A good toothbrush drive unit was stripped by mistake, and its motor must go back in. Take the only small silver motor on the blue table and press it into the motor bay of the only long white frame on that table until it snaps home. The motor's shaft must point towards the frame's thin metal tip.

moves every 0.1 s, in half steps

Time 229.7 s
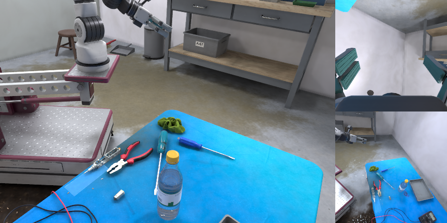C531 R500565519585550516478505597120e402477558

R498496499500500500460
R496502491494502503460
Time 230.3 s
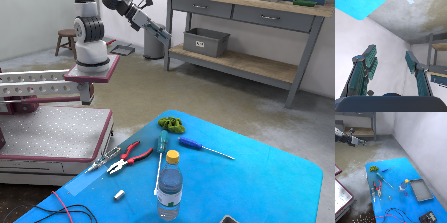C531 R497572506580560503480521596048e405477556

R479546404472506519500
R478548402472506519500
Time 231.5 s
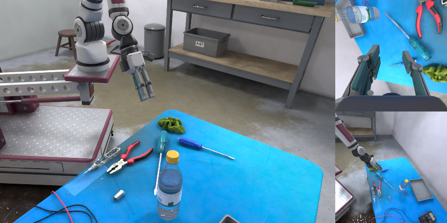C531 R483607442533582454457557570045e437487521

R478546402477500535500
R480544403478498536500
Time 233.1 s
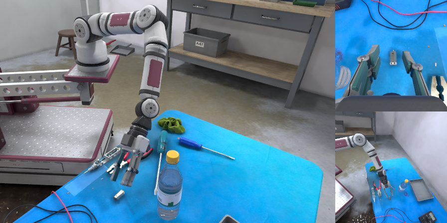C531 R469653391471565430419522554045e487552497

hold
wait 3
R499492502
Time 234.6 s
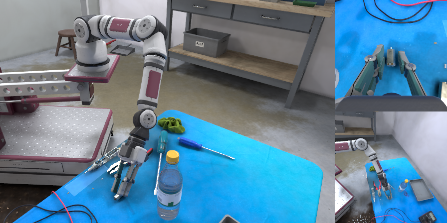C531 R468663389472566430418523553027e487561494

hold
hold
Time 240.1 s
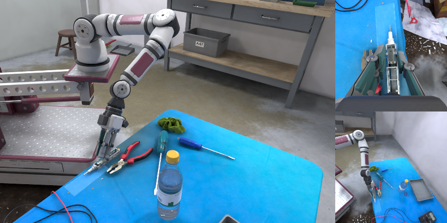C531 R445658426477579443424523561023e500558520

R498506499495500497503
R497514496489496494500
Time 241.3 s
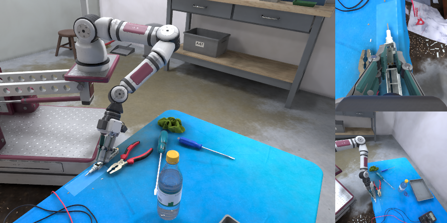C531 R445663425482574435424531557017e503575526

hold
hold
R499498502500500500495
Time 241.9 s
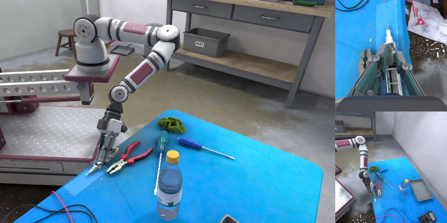C531 R445663425482574435424531557017e504576526

R498496499504500497500
R498494499506500494500
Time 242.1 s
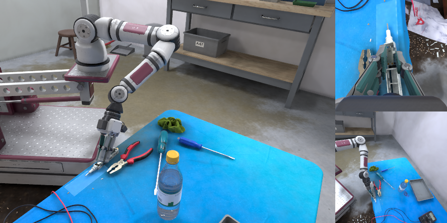C531 R445663425482575436424531557017e503574525

R496492498510498490500
R496490498516496488500e478438445
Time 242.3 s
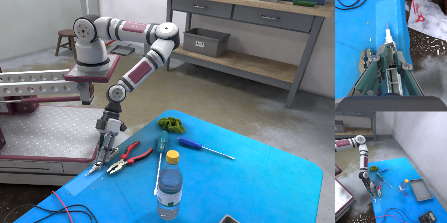C531 R445662425485577438425532558017e502571521

R498490499516498491500
R498492499513498493500
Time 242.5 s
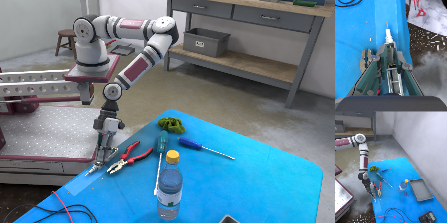C531 R445662425489582443425531559017e499564515

R498494499507498495500
hold
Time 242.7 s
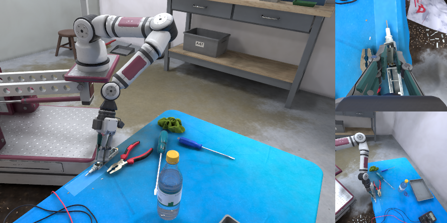C531 R444661425491583446425530559017e498561513

R499496502
hold
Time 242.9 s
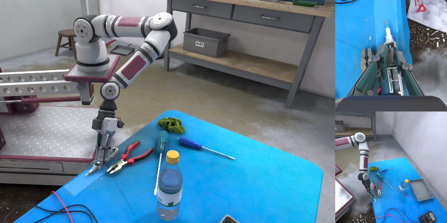C531 R444661425491584446425530559017e498561513

hold
R499500502
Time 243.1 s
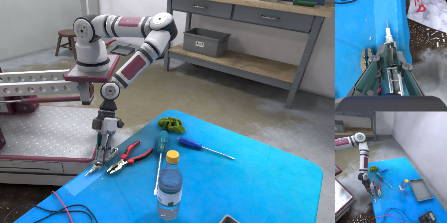C531 R444661425491584446425530559017e498561513

R501502503
hold
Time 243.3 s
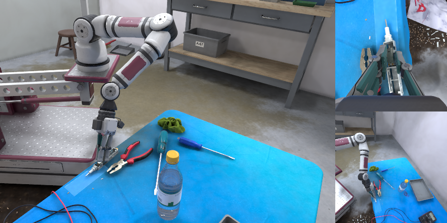C531 R445662425491584446425531559016e498561513

R499500502500500500510
R499500502502500501507
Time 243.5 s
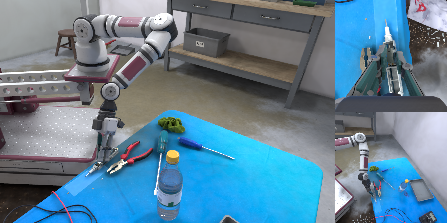C531 R445662426491584446425530559024e498562513

hold
hold
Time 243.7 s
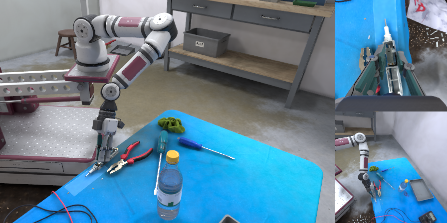C531 R445662425491584446425530559023e498561513

hold
R498490499
R498482499
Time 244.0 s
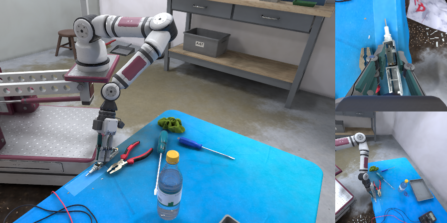C531 R445662425491584446425530559023e498561513

R497478501
R499478502
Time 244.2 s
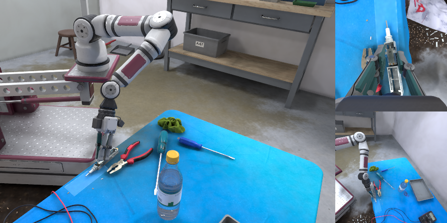C531 R444660425491584446425530559023e497559513

R500484500
hold
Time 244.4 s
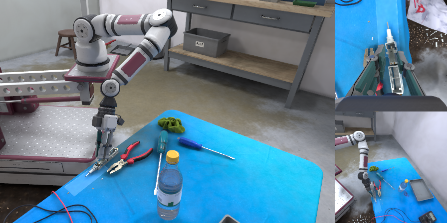C531 R445658425491584446425530559023e497557513

hold
hold
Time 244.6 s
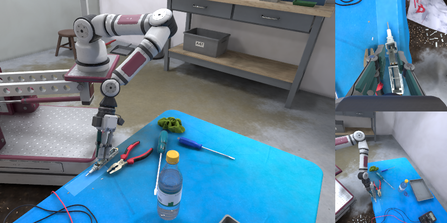C531 R445658425491584446425530559023e497557513

R494494494493492508477
R491494488489484517500
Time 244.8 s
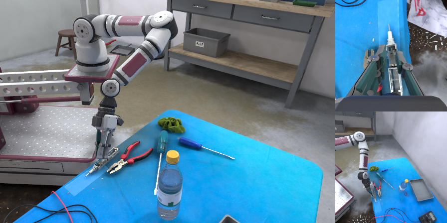C531 R444658425490582444421528555010e498559514

R492498489490482519500
R496500491491486516500
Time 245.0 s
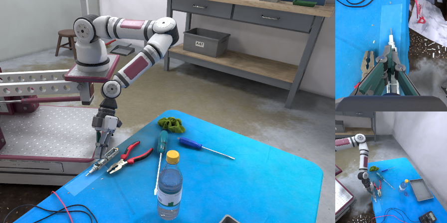C531 R443658423488579440416524549000e500566517

R497506496
R498510499496498503500
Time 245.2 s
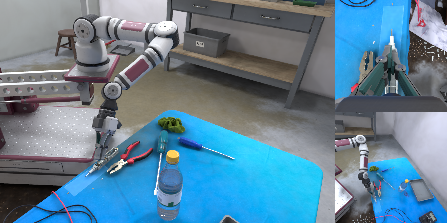C531 R443659423487578439415523547000e501570519

R497514501
R499516502
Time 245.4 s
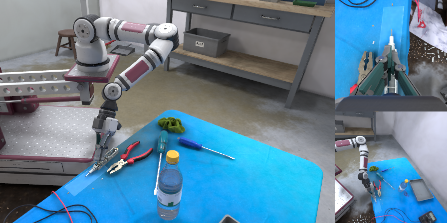C531 R443660423487577438415523547000e502572520

R499520502
R499526502
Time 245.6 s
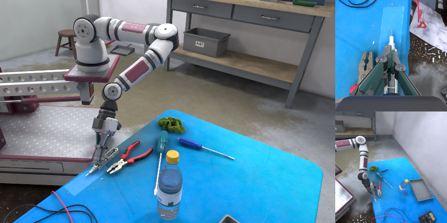C531 R443660423487577437415524547000e502573520

R499530502
R499532502
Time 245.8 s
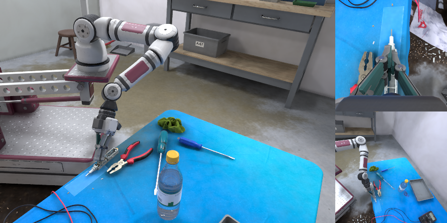C531 R443660423487576437415525547000e502574520

R499534502
R499536502
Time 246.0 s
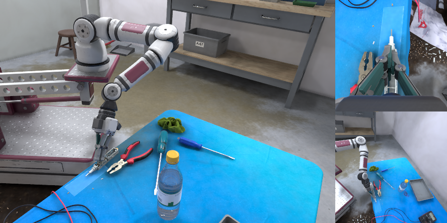C531 R443660423488576437415525547000e502574520

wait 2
R499538502
R499540502
hold
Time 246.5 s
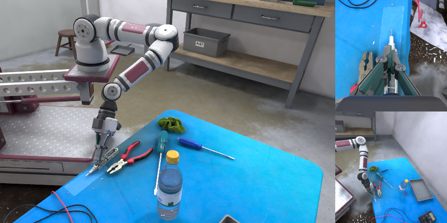C531 R443660423488576436415526547000e502574520

hold
R499542502
hold
R499544502
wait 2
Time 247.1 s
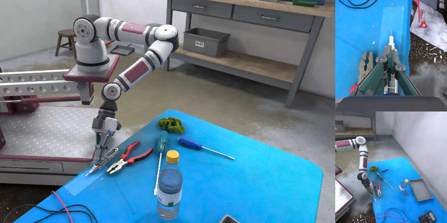C531 R443660423488576436415526547000e502575521

R499532502
R499522502
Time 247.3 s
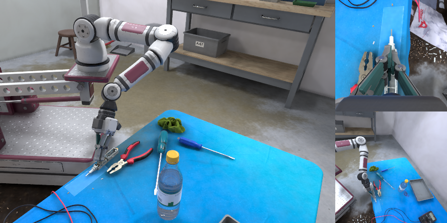C531 R443660423488576437415525547000e502574520

R499504502
R501484503505500503540
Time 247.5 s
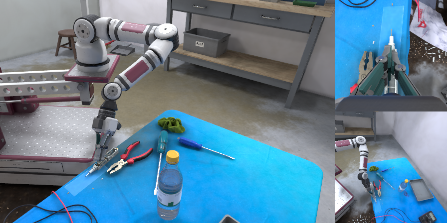C531 R443659423487577438415524547000e502573520

R504460514504500502540
R509440525502500501540
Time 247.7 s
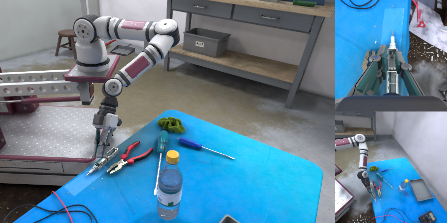C531 R444654425487578439415523547028e502568521

R514442542500500500540
R518452551500500500531
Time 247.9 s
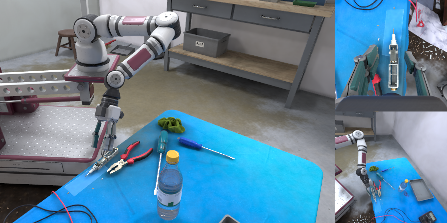C531 R446649430487578438415523547061e503562526

R519462549
R515472540
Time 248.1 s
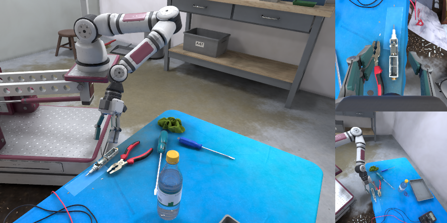C531 R448645435487578439415523547070e503557532

R509482525
R506488515
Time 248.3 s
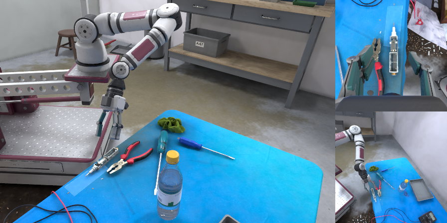C531 R449644437487578439415523547070e503554535

R502492508
hold
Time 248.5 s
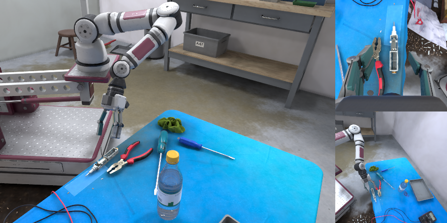C531 R449643438487578439415523547070e503553537

hold
hold
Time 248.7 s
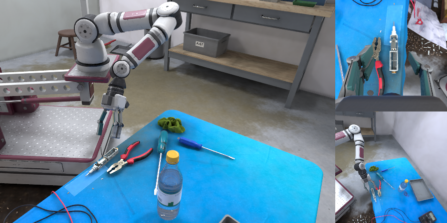C531 R449643438487578439415523547070e503553537

hold
hold
